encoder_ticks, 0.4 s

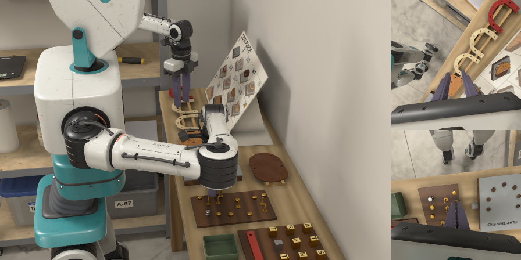R joints 93 33 -101 115 -92 81 -81, 385 -105 34, 0 0 -100, 31 95 0, 3. L joints 107 70 -99 123 99 -93 3, 366 297 127, 0 0 -100, 77 63 0, 34. Torso joints 387. Base. Camera 102 -1215 957, 17 83 -53, 98 -20 0
3105,2424,903,3352,1004,2969,1131,3,3270,2840,924,3448,3178,987,2078,34,387,0,0,2048

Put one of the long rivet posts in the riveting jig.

3117,2425,914,3355,1020,2980,1130,0,3270,2840,924,3448,3178,987,2078,34,387,0,0,2048
